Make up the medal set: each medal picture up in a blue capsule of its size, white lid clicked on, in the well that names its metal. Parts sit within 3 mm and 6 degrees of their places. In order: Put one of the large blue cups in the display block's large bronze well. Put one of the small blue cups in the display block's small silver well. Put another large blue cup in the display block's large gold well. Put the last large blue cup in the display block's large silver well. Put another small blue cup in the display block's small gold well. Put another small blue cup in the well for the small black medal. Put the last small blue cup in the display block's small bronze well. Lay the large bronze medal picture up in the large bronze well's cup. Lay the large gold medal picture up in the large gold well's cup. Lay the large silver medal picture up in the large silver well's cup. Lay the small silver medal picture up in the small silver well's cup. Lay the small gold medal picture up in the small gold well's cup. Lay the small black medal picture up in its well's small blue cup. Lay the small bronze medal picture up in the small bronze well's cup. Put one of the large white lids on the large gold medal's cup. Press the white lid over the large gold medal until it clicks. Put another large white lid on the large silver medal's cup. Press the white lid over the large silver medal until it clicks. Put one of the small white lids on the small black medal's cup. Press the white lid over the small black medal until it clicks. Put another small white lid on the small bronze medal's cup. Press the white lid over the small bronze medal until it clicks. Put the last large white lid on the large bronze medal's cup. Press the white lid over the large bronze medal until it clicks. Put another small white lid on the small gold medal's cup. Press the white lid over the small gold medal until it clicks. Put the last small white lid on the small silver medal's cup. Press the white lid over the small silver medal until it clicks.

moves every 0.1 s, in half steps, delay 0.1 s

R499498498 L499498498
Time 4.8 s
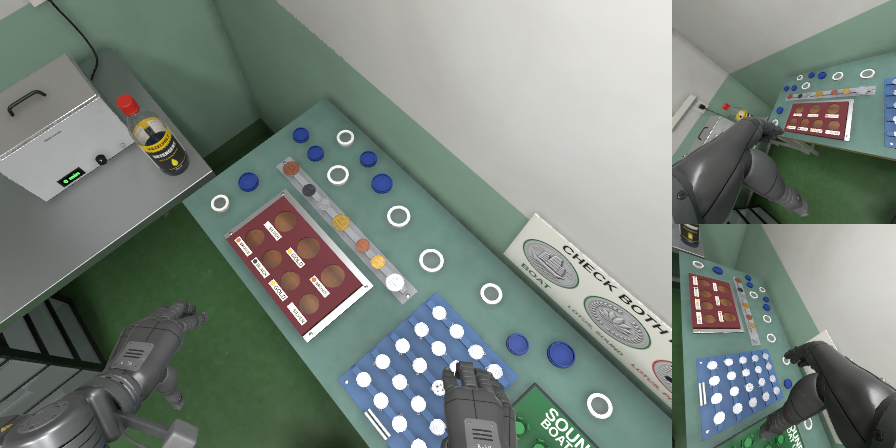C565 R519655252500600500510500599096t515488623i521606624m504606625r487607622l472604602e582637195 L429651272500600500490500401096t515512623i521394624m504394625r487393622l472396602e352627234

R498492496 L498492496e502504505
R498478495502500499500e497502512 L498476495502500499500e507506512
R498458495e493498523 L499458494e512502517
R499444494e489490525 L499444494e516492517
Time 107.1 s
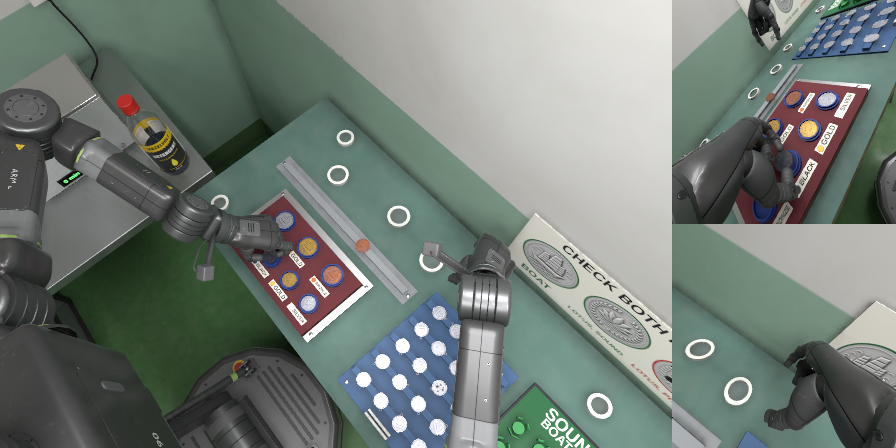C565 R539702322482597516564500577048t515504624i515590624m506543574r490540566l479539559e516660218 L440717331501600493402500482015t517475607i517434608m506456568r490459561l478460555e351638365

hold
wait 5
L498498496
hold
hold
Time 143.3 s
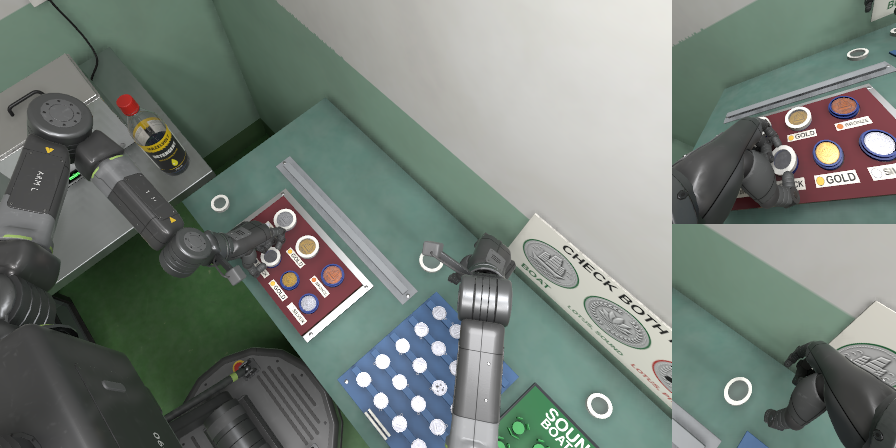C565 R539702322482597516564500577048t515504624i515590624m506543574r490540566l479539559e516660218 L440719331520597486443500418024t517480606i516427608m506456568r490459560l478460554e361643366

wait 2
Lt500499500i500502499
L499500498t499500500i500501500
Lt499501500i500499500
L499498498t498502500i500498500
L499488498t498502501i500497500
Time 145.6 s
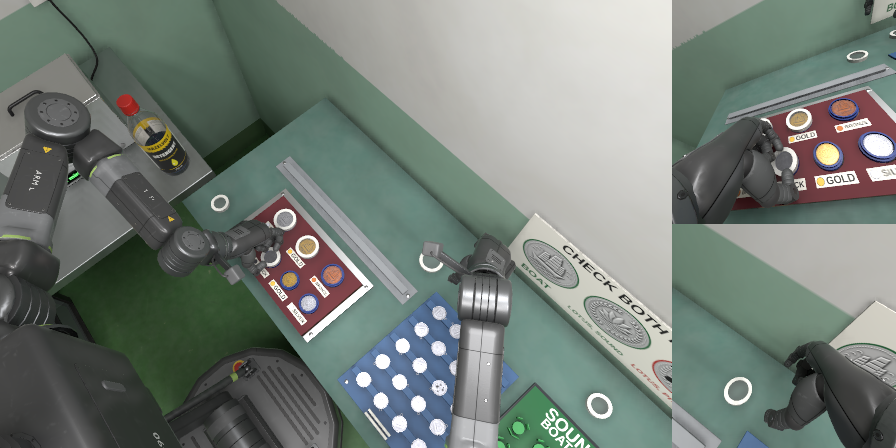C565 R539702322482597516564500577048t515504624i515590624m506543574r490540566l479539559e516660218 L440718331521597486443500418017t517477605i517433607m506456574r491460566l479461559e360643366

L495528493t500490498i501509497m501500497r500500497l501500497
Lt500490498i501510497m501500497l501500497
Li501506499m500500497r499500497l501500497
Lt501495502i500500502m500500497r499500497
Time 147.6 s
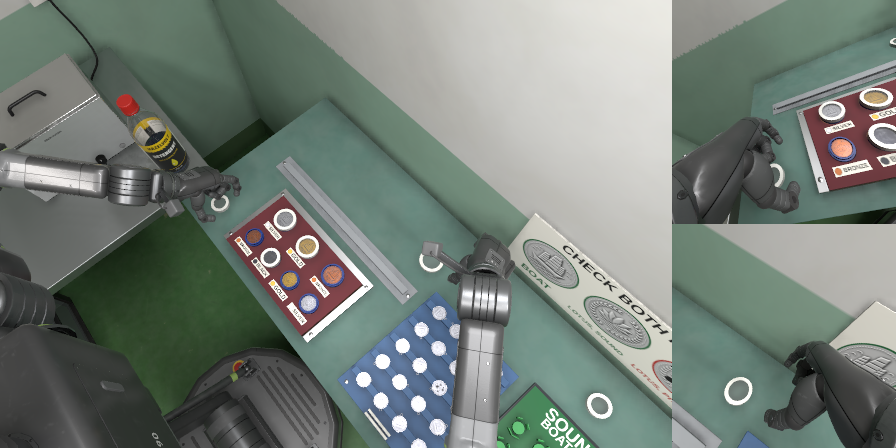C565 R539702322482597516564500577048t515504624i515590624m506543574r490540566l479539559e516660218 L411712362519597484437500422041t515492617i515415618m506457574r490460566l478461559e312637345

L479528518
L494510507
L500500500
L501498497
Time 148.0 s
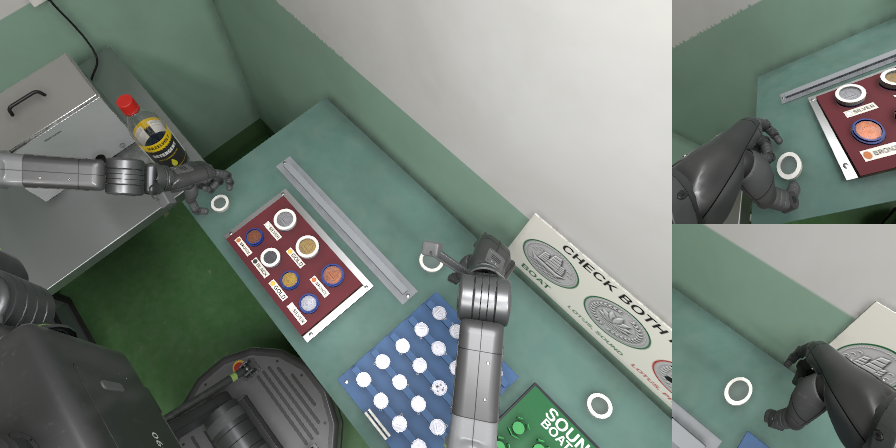C565 R539702322482597516564500577048t515504624i515590624m506543574r490540566l479539559e516660218 L405717368519597483436500424041t515492617i515415618m506457574r490460566l478461559e310637344

hold
L501506497t500495492i500505492
L499524498
L501536497502500499500t500496493i500504493
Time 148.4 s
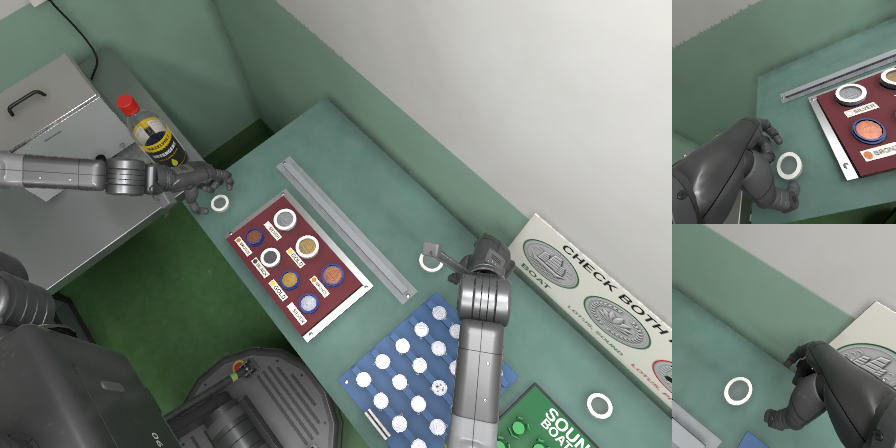C565 R539702322482597516564500577048t515504624i515590624m506543574r490540566l479539559e516660218 L405718368519597484436500423036t515488613i515419614m506457574r490460566l478461559e311637344

L500534496t501496496i501504496
L501522497t501495497i501504497
Lt501495498i501504498
Lt501495499i501504499
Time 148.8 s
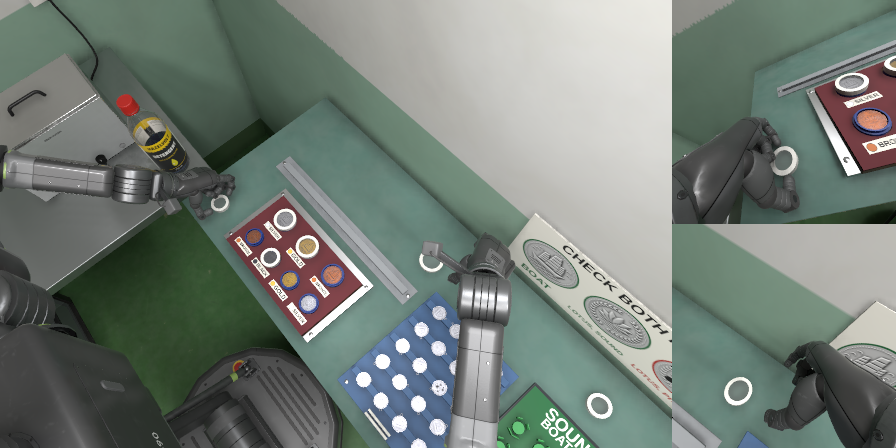C565 R539702322482597516564500577048t515504624i515590624m506543574r490540566l479539559e516660218 L405724368519597484436500424029t516484607i516423608m506457574r490460566l478461559e313637346

Lt501496500i501505500
Lt500501500i500501500
L499498498t500499499i500502499m500500498r500500499l501500499
L499496498m500500497r500500497l501500497
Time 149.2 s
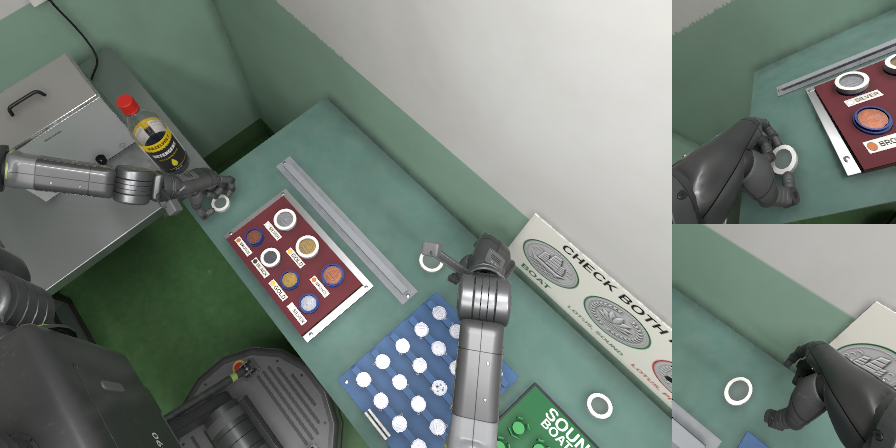C565 R539702322482597516564500577048t515504624i515590624m506543574r490540566l479539559e516660218 L405725368519597484436500424025t516481607i517426608m506457574r490460566l478461559e314637347

L499494498t500497499i500502499m500500497
L501482497t500498500m500500497r500500497l500500497
L501464497i500503500m500500497r500500497l500499498
L511448486m500500497r500499498
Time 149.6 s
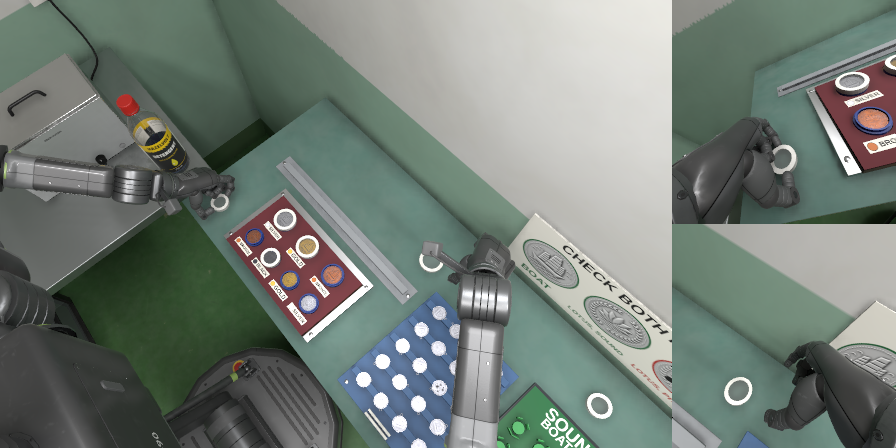C565 R539702322482597516564500577048t515504624i515590624m506543574r490540566l479539559e516660218 L405723368519597484436500423024t516480606i516426607m506457570r490460562l479461556e312637345

L529436467r500499498l500499499
L551438447
L570450430
L579472422
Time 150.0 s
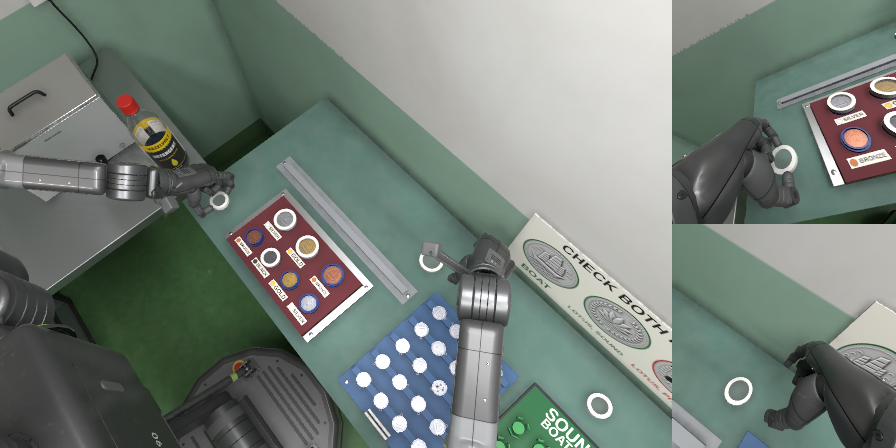C565 R539702322482597516564500577048t515504624i515590624m506543574r490540566l479539559e516660218 L412712361519597485436501423024t516480606i516426608m506457568r490459560l478460555e314637347

L580492419
L573508427
L556522443e592506549
L532524464
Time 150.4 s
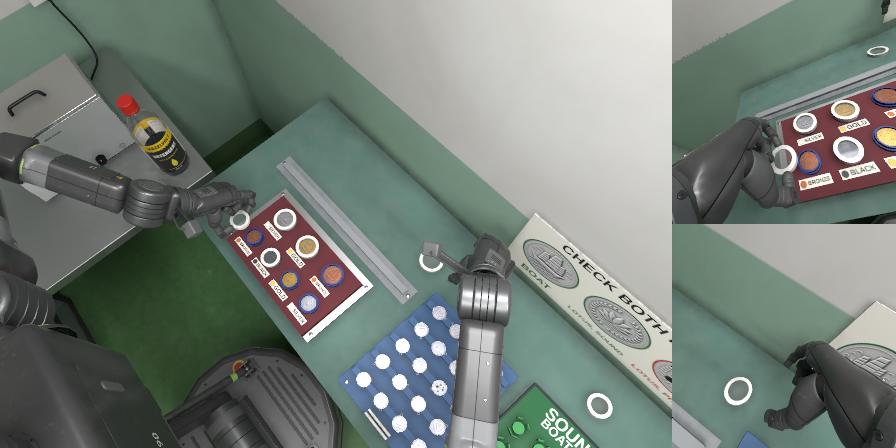C565 R539702322482597516564500577048t515504624i515590624m506543574r490540566l479539559e516660218 L426711347519597485436500423024t516480606i516426608m506457568r490459560l478460554e332638358

L514514483
hold
hold
hold
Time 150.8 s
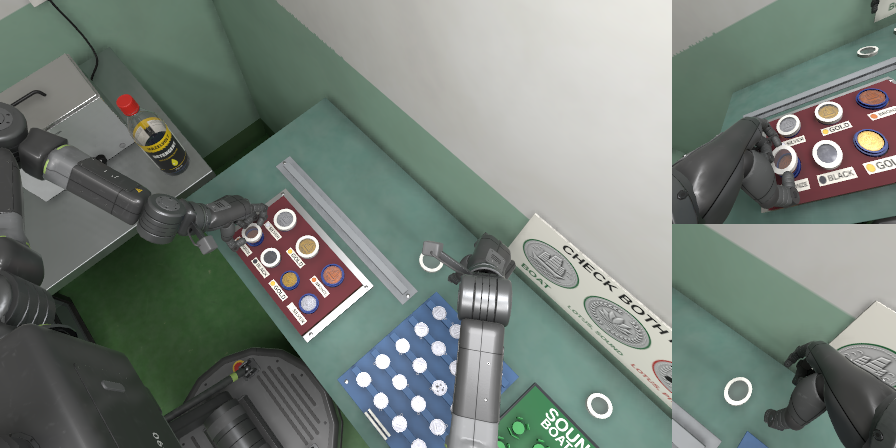C565 R539702322482597516564500577048t515504624i515590624m506543574r490540566l479539559e516660218 L429714344519597484436500423024t516480606i516426608m506457568r490459560l478460554e336638360

L497508499
L497518499
L497524497
L499518498
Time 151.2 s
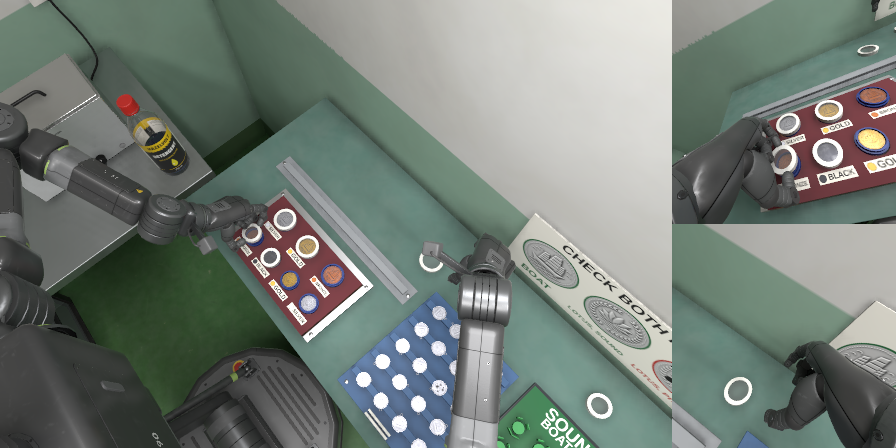C565 R539702322482597516564500577048t515504624i515590624m506543574r490540566l479539559e516660218 L429716344519597484436500424024t516480606i516426608m506457568r490459560l478460554e336639360

L499512498
L499508498
hold
hold
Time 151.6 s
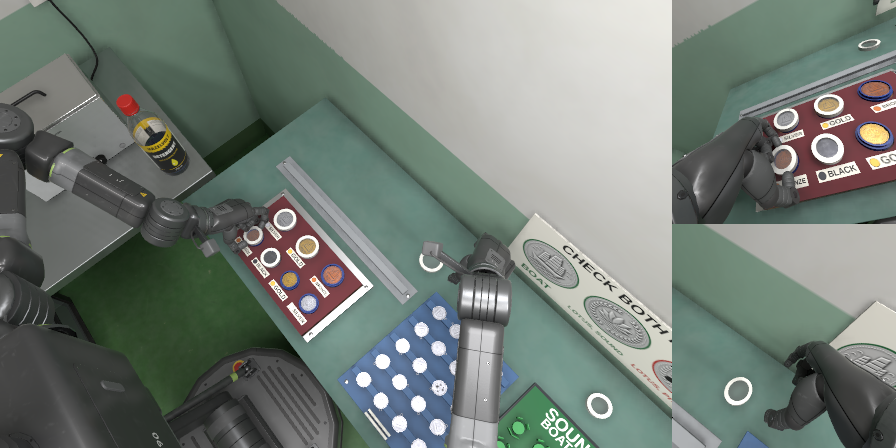C565 R539702322482597516564500577048t515504624i515590624m506543574r490540566l479539559e516660218 L429719344519597484436500423024t516480606i516426608m506457568r490459560l478460554e337640361

hold
Lt500499500i500501500
L501500497t499500500i500501500
Lt499501500i500499500
L499496498t499502500i500498500
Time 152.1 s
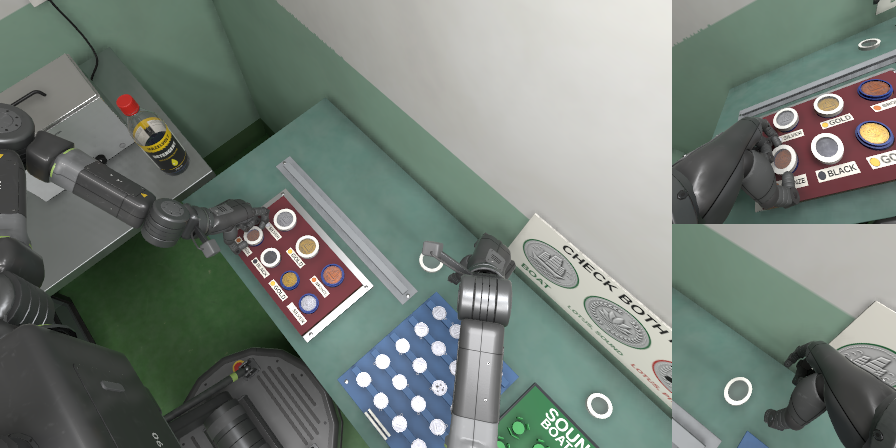C565 R539702322482597516564500577048t515504624i515590624m506543574r490540566l479539559e516660218 L429719344519597484436500424024t516480606i516426608m506457568r490459560l478460554e337640361

L499488498t499502501i500498500
L499478498t501502501i500498500
L498480496t501501500m500500502r500500502l500500501
Lm500500504l500501502
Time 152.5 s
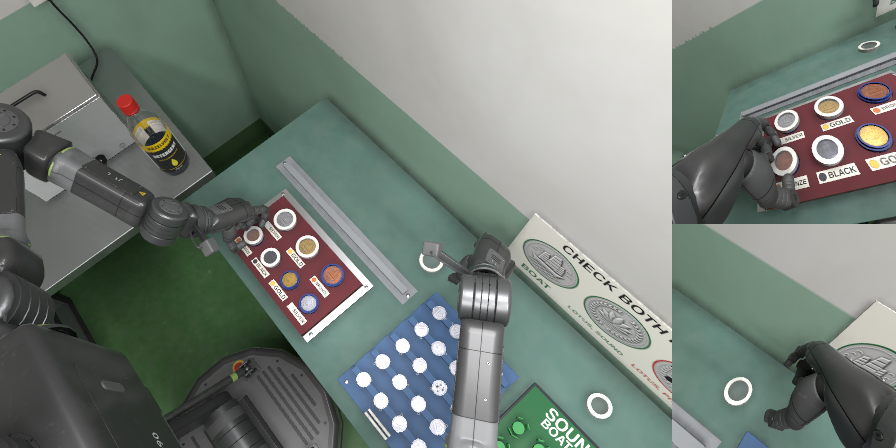C565 R539702322482597516564500577048t515504624i515590624m506543574r490540566l479539559e516660218 L429717344519597484436500424028t516483607i516423608m506457568r490459560l478460554e336640361

Lm500500505r500500503l500501504
Ll501501503
Lm500500502r500500502
Lt500494500i500505500m500500502r500501503l501500502
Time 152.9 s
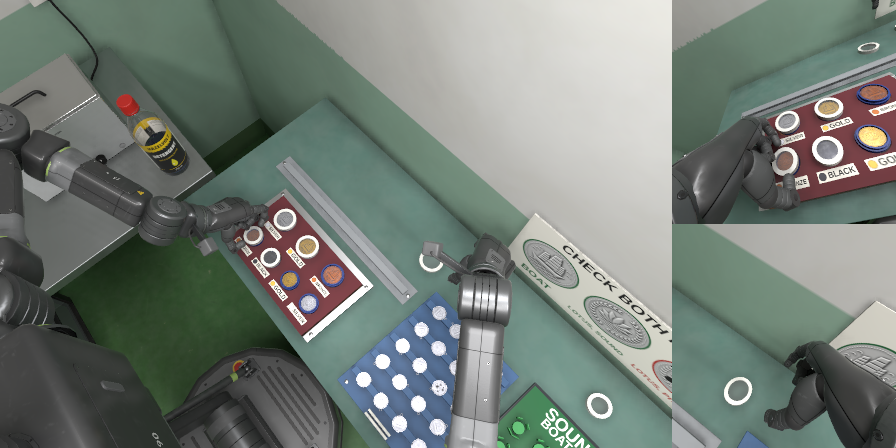C565 R539702322482597516564500577048t515504624i515590624m506543574r490540566l479539559e516660218 L429717344519597484436500424028t516483607i516423608m506457573r490459563l479461558e336640360

L499496498
Li500505500l500500501
Li501505500
Li501505500
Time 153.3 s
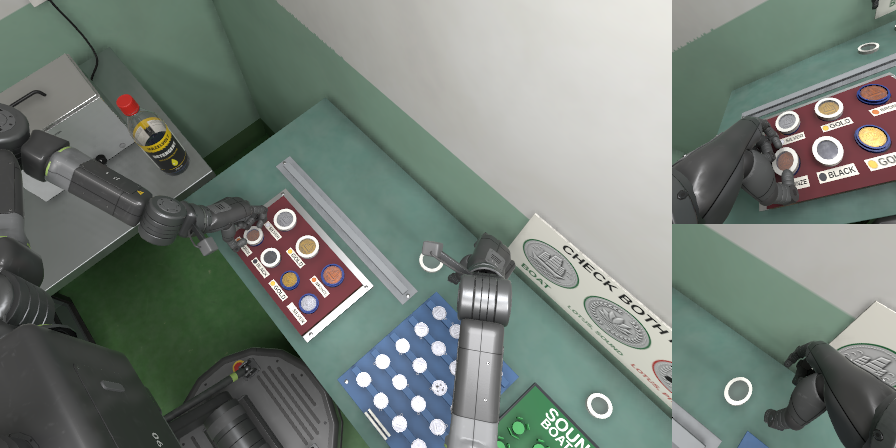C565 R539702322482597516564500577048t515504624i515590624m506543574r490540566l479539559e516660218 L429716344519597484436500424020t516477607i517428608m506457575r490460566l479461560e336639360

hold
L501504497t501497500
L498514496t500499499i500502499m500500499
L498522495t501495498i501505498m500500497r500499498l500500498
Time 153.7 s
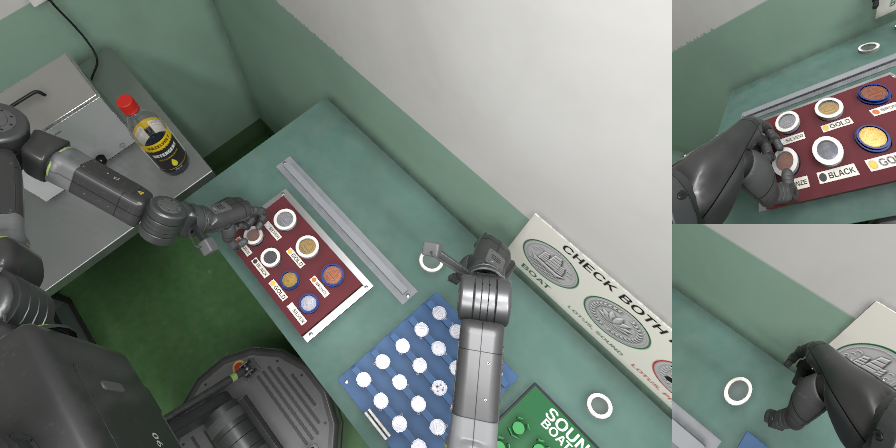C565 R539702322482597516564500577048t515504624i515590624m506543574r490540566l479539559e516660218 L429717344519597484436500424016t517476607i518433608m506457575r490460566l479461560e336640360

L496524495t500501500i500501500m499500500r499500500l501500500
L496526495t500497501i500503500m500500499r500500499l500500499
Lt500494500i500505499m500500497r500500497l500500498
Lt500493500i500506499l501500497
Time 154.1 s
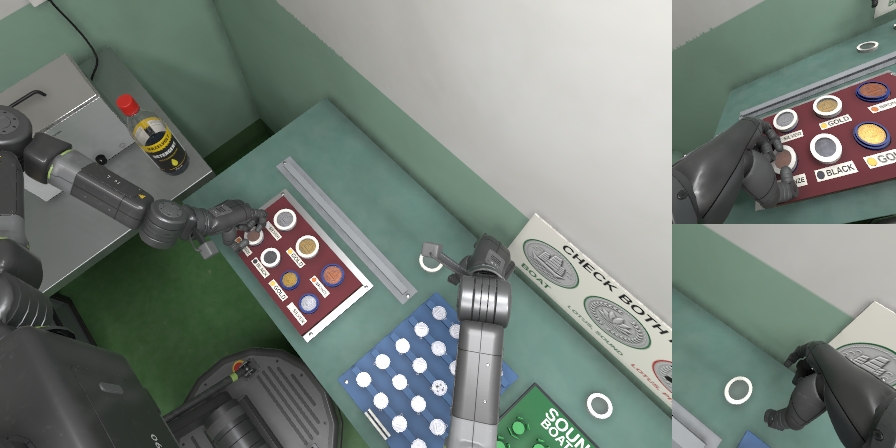C565 R539702322482597516564500577048t515504624i515590624m506543574r490540566l479539559e516660218 L429719343520597485435502424011t518472603i518436605m506457572r490460564l479461558e336641360

L497522499i500504500m500500497r500500497
Lt500497502i500500502m500500497r500500497l501499498
R500500504 L499518503t499500503i499498503l500500498
R487504510 L500502504t499504504i499494503m500500499r499500500l500500499
